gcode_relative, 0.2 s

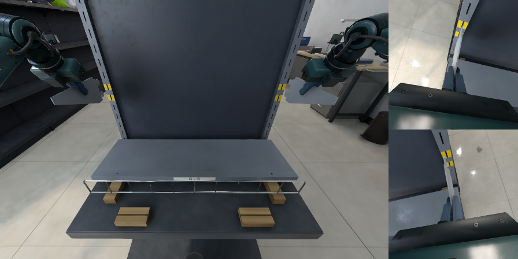R 626 -383 341, 55 0 -84, 0 -100 0, 2. L 626 388 341, 54 0 -84, 1 -100 1, 2. Base. Head 0 34. Camera 118 0 527, 83 0 -56, 0 -100 0

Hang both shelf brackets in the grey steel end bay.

T1 G91 G1 X4.4 Y-1.1 Z-6.0 A0.0 B0.0 C0.0 S0.0
T2 G91 G1 X4.4 Y-0.9 Z-5.1 A0.0 B0.0 C0.0 S0.0
M100 (base) 0.4 -0.1 0.0
